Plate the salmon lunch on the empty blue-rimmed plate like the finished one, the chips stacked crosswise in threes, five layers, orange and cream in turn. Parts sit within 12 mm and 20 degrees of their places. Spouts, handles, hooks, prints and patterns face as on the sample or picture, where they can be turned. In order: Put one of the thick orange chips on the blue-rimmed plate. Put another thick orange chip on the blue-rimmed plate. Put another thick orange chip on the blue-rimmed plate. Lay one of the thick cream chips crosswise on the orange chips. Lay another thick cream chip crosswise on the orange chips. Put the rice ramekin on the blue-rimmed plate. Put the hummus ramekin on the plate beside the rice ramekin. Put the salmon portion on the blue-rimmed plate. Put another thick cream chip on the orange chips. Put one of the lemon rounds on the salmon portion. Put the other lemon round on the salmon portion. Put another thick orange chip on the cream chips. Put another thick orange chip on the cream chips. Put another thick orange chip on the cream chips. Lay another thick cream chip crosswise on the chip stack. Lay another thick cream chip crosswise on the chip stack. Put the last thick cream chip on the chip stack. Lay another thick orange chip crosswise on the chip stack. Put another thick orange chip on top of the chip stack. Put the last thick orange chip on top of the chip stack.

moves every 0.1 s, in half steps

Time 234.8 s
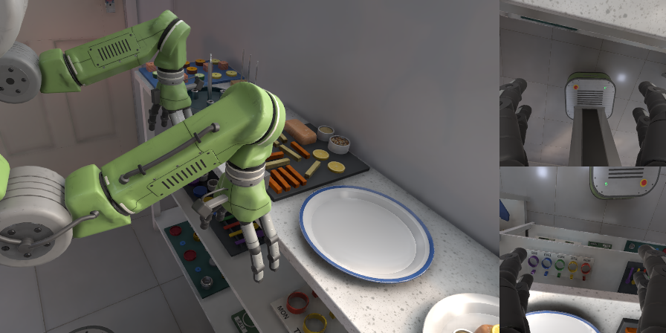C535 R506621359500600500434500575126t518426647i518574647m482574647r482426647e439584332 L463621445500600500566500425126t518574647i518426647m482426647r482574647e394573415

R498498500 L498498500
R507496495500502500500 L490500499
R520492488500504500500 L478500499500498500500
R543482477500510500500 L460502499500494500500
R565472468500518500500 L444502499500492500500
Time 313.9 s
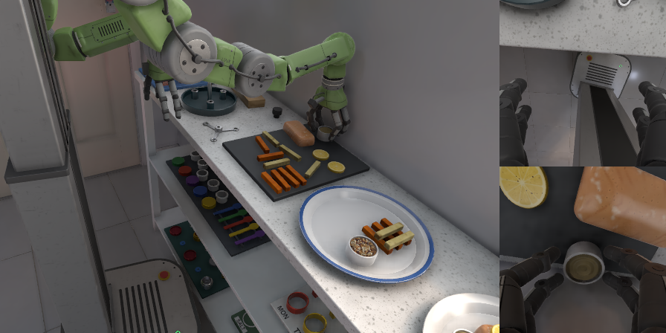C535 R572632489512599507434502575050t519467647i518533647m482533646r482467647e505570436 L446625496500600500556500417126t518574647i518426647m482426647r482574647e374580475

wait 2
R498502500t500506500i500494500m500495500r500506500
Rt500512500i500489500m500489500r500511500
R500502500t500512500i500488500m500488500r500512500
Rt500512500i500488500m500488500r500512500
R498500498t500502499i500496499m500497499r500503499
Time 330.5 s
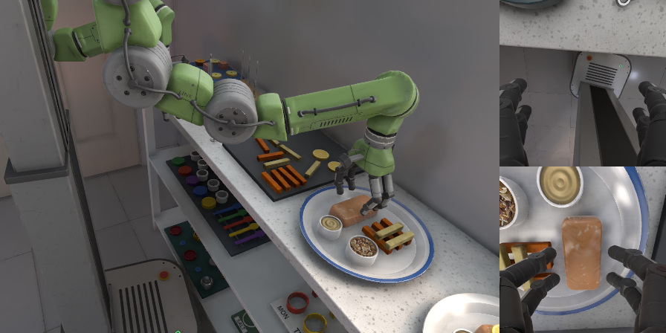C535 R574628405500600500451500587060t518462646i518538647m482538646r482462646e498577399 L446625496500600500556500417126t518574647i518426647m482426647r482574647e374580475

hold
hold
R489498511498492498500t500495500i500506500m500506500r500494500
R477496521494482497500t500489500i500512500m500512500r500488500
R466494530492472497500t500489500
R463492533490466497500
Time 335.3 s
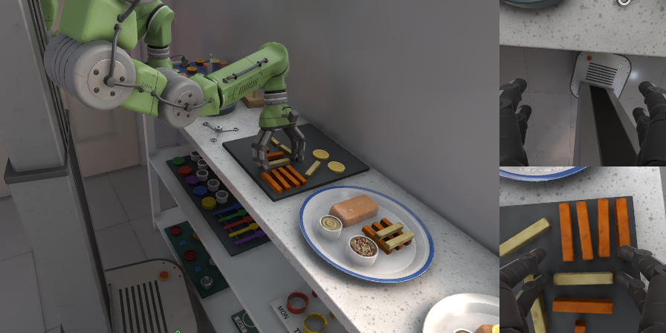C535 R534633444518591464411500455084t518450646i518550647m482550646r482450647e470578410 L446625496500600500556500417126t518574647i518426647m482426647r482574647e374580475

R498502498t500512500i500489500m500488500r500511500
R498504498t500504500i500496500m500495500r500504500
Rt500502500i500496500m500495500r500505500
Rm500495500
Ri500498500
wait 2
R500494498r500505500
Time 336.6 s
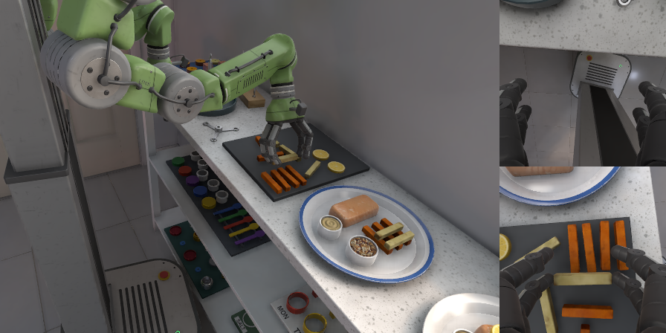C535 R539626438520590462411500455067t518458646i518541647m482544646r482455646e471575410 L446625496500600500556500417126t518574647i518426647m482426647r482574647e374580475

R579480422493498495500
R584488416491498495500
R586494417491498495500
R583498418491498495500
R583502418491496495500
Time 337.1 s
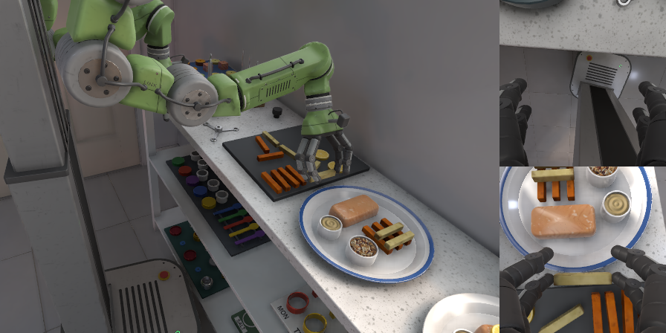C535 R560623417523587456412500453067t518458646i518541647m482544646r482455646e478575408 L446625496500600500556500417126t518574647i518426647m482426647r482574647e374580475

R583506418491496495500
R583510420491496493500
R579512422493498493500
R572514429493498493500
R560516441493498495500
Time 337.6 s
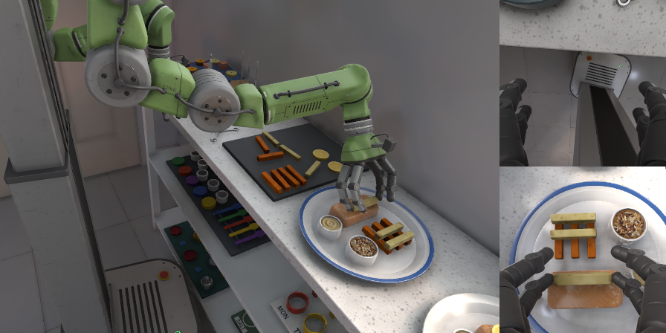C535 R581625397527583451413500452067t518458646i518541647m482544646r482455646e490576406 L446625496500600500556500417126t518574647i518426647m482426647r482574647e374580475

R542518459
R521522479
R507518493
hold
hold
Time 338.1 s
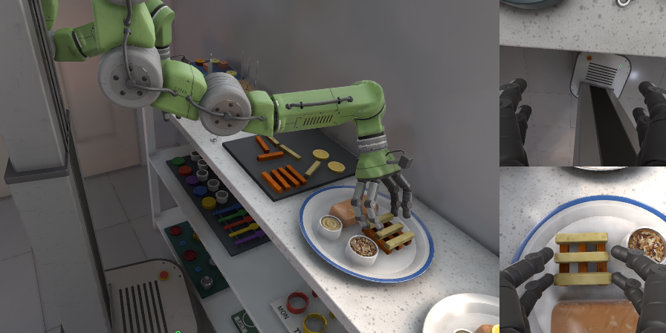C535 R587630391528581449413499451067t518458646i518541647m482544646r482455646e494577406 L446625496500600500556500417126t518574647i518426647m482426647r482574647e374580475

hold
R498500500
hold
hold
hold
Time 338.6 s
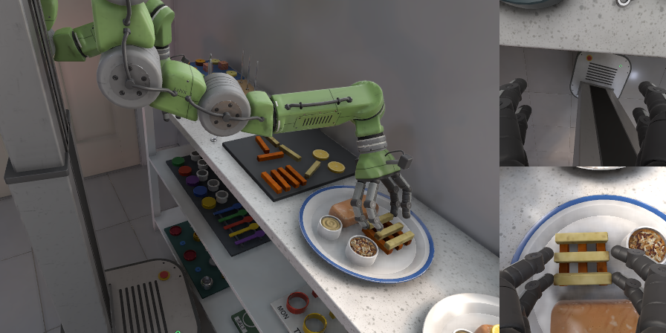C535 R587630391528581449413500451067t518458646i518541647m482544646r482455646e494577406 L446625496500600500556500417126t518574647i518426647m482426647r482574647e374580475

R498504502498498498500
R498510502t500498500i500501500m500498500r500503500
Rt500495500i500505500m500502500r500499500
R498502500t500492500i500508500m500505500r500496500
Rt500493500i500508500m500506500r500495500
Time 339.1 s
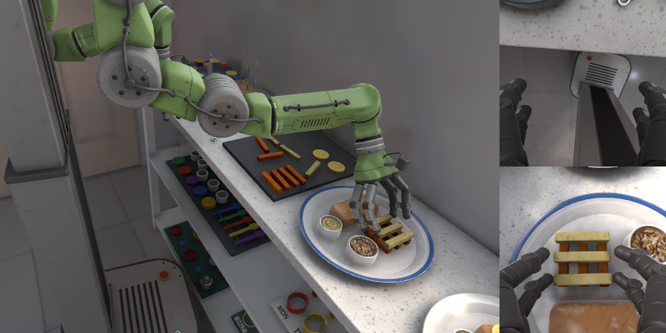C535 R587631392530581449413500450078t518452646i518547647m482547646r482453647e493578406 L446625496500600500556500417126t518574647i518426647m482426647r482574647e374580475

hold
Rm500502500
R498496500
R498490500
R498482500
R498474500
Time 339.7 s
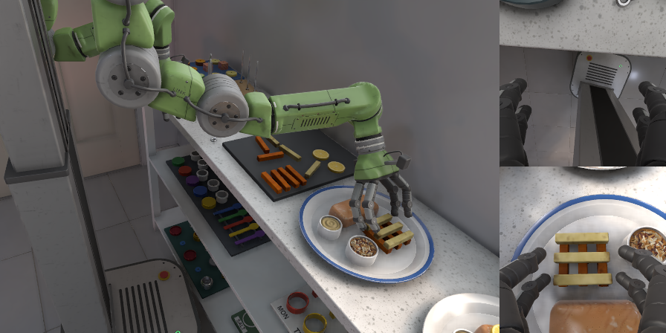C535 R587630391530581449413500450084t518450646i518550647m482550646r482450647e493577406 L446625496500600500556500417126t518574647i518426647m482426647r482574647e374580475

R498472500
R498480500
hold
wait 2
Rt500499500i500502500m500501500r500499500
Rt500493501i500507501m500507501r500493501
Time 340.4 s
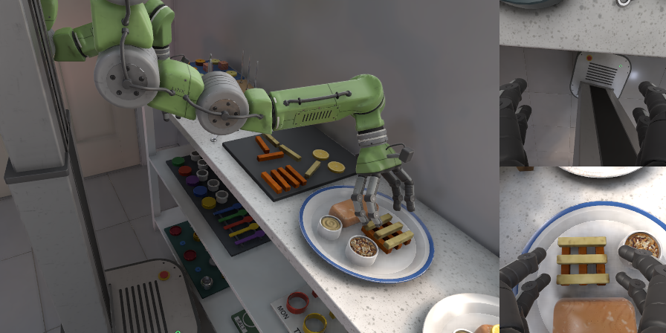C535 R587626391530581449413500450085t518449646i518550647m482550646r482450647e493576405 L446625496500600500556500417126t518574647i518426647m482426647r482574647e374580475

Rt500487502i500515501m500516501r500484501
Rt500483501i500520500m500520500r500480500
Rt500485499i500516499m500516499r500484499
Rt500489499m500509499r500491499
Rt500494499
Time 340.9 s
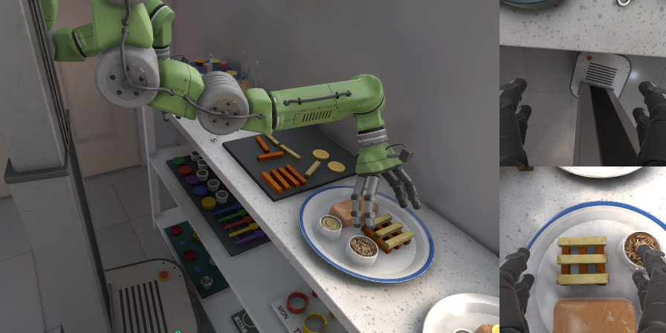C535 R587626391530581449413500450126t518428647i518573647m482573647r482427647e493576405 L446625496500600500556500417126t518574647i518426647m482426647r482574647e374580475

Rt500498500
hold
R497498506t500507500i500495500m500494500r500506500
R494496515502502500500t500512500i500489500m500488500r500511500
R490494531508504501500i500489500m500488500r500511500
